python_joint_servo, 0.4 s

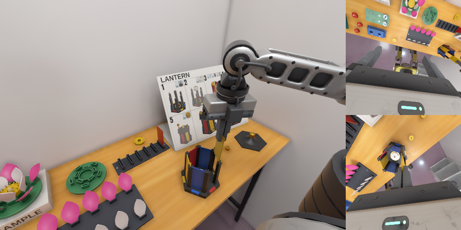R joints 88 95 -75 130 -82 99 -113, 288 -372 189, 1 0 -100, -53 -85 0, 2. L joints 153 22 -123 74 -36 104 -137, 400 140 469, 0 0 -100, 0 -100 0, 110. Torso joints 371. Base. Camera 109 -56 483, 65 -52 -55, -63 -78 0
right.servo_j([1.528, 1.657, -1.317, 2.262, -1.433, 1.725, -1.970])
right.gripper.move(0.002)
left.servo_j([2.664, 0.382, -2.139, 1.300, -0.623, 1.822, -2.399])
left.gripper.move(0.110)
torso.move(0.371)
base.move(0.000, 0.000, 0.000)

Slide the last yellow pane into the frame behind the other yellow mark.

right.servo_j([1.428, 1.675, -1.401, 2.281, -1.543, 1.577, -1.979])
right.gripper.move(0.000)
